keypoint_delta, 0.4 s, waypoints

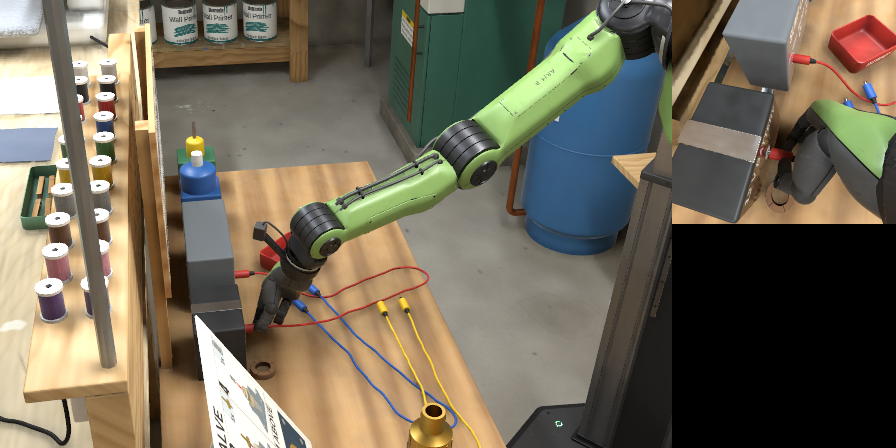R -111 908 1094, -38 77 -52, -12 51 85, 1, tips 16 35 106, 18 56 108, 6 45 63, -10 44 56. Base. Camera 949, 1 53 85, 100 -2 0

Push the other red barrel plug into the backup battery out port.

R492495497500502503500497495t505523486i506478483m500500500r500499500 B500500500
